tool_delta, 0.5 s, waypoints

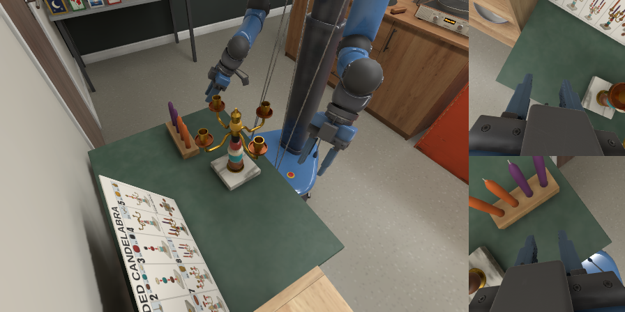R -96 604 808, -50 86 -5, -9 0 100, 35. L 195 485 375, -33 87 -37, -75 -1 66, 43. Base. Camera 1519, 0 77 64, 100 0 0

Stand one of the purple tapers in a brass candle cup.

R561483547526520465500 B500500500
